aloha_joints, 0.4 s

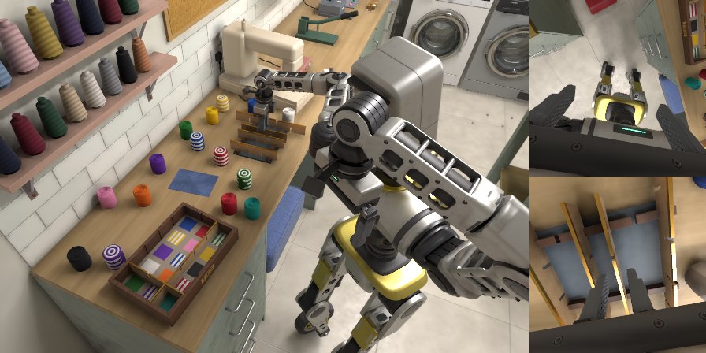R joints 91 138 -102 84 -90 79 -4, -4 -676 72, 0 0 -100, -75 -66 0, 26. L joints 157 26 -102 93 -29 106 -111, 267 83 482, 0 0 -100, 0 -100 0, 110. Torso joints 469. Base. Camera 582 379 993, -34 -61 -71, -88 48 1
[2.747, 0.449, -1.787, 1.616, -0.500, 1.844, -1.937, 1.00, 1.590, 2.401, -1.773, 1.472, -1.571, 1.384, -0.071, 0.24, 0.469, 0.000, 0.000, 0.000]

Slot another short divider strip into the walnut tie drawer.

[2.747, 0.449, -1.787, 1.615, -0.500, 1.845, -1.937, 1.00, 1.657, 2.406, -1.872, 1.461, -1.611, 1.325, -0.074, 0.24, 0.469, 0.000, 0.000, 0.000]
